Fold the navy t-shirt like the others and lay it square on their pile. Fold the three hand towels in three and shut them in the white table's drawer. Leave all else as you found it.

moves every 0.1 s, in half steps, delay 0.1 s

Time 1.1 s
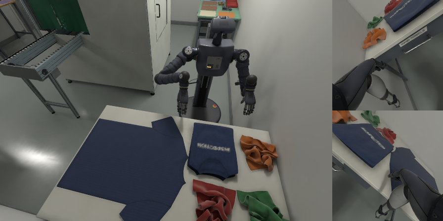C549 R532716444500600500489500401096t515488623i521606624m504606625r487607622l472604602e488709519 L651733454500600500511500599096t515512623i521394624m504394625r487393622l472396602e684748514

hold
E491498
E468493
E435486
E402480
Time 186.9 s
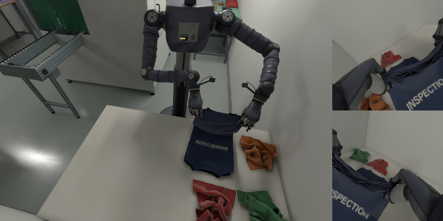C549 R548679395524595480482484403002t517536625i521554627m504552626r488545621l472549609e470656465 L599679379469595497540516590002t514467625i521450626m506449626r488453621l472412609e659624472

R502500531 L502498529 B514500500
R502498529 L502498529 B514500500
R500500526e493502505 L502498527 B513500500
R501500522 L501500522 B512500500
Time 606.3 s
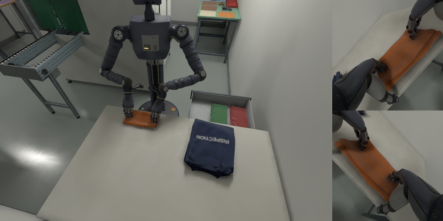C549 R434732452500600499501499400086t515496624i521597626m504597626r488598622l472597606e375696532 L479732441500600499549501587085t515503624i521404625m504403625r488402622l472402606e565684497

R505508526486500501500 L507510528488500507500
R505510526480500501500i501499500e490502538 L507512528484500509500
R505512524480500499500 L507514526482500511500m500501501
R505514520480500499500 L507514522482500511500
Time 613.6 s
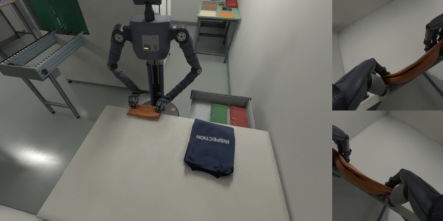C549 R439734464501539408500408461011t516527625i522554626m503552627r486550623l473549610e382702562 L480734453455539420520592534010t515471625i522447626m504446627r487450623l472410609e566702538

Rt504539483i498478490m501489494 Li499521490l500501500
Ll500502501
Rt504538483m502489494
Rm502488494 Lt504465484
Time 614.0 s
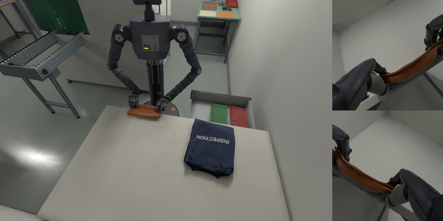C549 R439734464501539408501408461007t515530625i520553626m503552626r487549623l473549609e382702562 L480734453455539420520592533007t515468625i521448626m504446626r487451622l472411609e566702538

R498496498504500500500t504538483i498478490 L500496498504498500500l501500500
R500484498506500500500i498477490 L500486496506498498500l501499500
R500472496508500500500t504539483 L500476496508500498500e509498516
R498468494508500500500m501487494 L500468494508500498500e509496518
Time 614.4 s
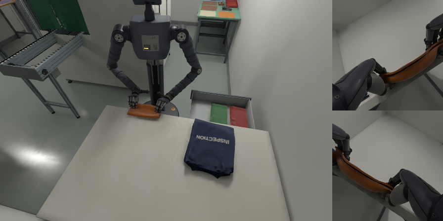C549 R439733464501540409501409460007t516530625i522553626m504552626r487548622l473549609e381701562 L480733453456541420520591535006t515468625i521447626m504446626r487452622l472412610e567701539

R498464492512498499500 L500462492510498494500t504465484e505498524
R497460488518496499500t504540482i497478490 L498460490516498491500e496502536
R495454482522494501500t504541482 L497456488520496491500i498523490e480510549
R495452480522494501500 L497454486520496489500r501503499e455520564
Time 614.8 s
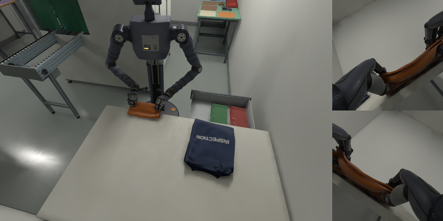C549 R438726462503549413501413451006t516529625i522551626m501550626r487547622l473549609e378699565 L480726451458549424524587543006t515468625i521447626m504446626r487454621l472412610e568701544

R497458482518496501500 L499458488516498491500t504464484m500512494e452518554
R497468484514496501500 L502464490510498494500t504463483
R497472484512496501500 L500468490508498494500m501512494
R497472482514496501500 L499470488512498493500
